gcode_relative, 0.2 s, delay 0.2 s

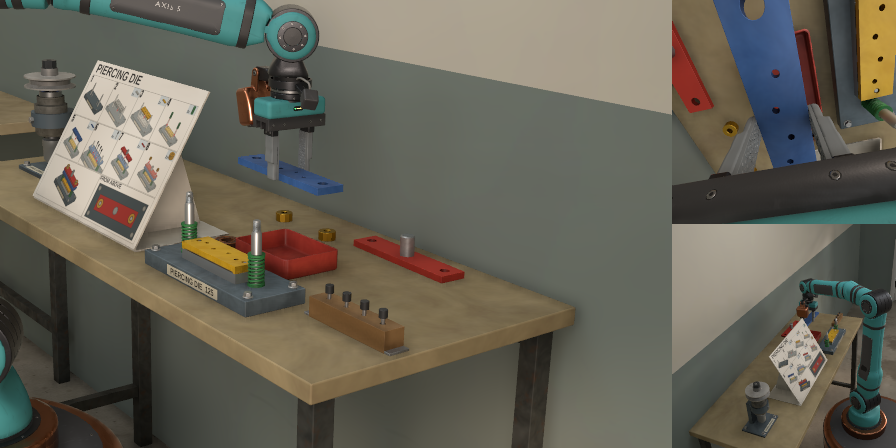R 453 -342 161, 0 1 -100, -99 17 0, 50. Base. Camera -795 -1626 590, 70 66 -28, 69 -72 3

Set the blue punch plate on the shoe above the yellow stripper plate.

G91 G1 X-45.2 Y0.8 Z-0.5 A-0.3 B-0.1 C0.6 S39.8
